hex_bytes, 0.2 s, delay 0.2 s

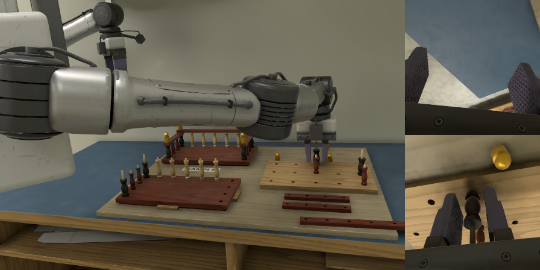R 274 329 907, 0 100 0, 95 0 -30, 28. L -285 86 1184, 0 100 0, 46 0 -89, 94. Base. Camera 379, -2 26 96, 100 8 0

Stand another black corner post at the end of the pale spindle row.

800800800800800800FF6800800800800800800000800800800
